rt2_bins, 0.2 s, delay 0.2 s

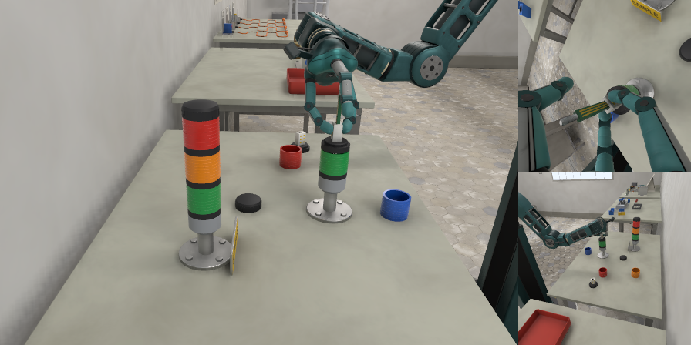R 416 348 182, -22 61 -76, 22 -73 -65, 44, tips 0 -59 152, 14 8 154, -14 8 154. Base. Camera 419 1092 424, 16 -89 -42, -98 -19 2

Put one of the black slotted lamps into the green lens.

0 128 128 128 128 128 128 160 128 128 128 148 139 134 107 140 134 128 128 128
